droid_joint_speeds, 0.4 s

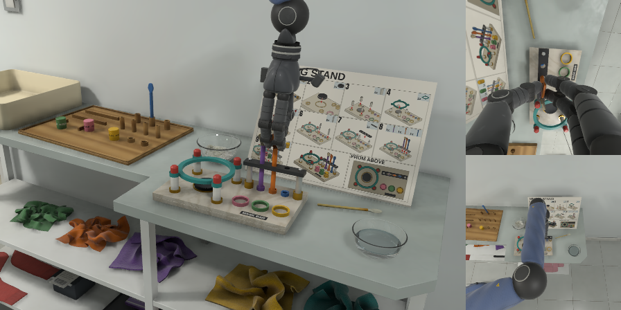R joints 114 45 -133 82 -71 21 -81, 836 -507 155, -6 -2 -100, -91 -41 7, 1, tips 0 -13 176, 15 11 178, -15 9 178. Torso joints 743. Base. Camera 133 -1138 518, 62 68 -40, 75 -66 3

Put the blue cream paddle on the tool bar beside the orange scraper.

[0.00, 0.00, 0.00, 0.01, 0.00, 0.00, 0.00, 0.86, 0.000, -0.022, 0.000, 0.000, 0.023, 0.000, 0.000, 0.028, 0.000, 0.000, 0.000, 0.000, 0.000]
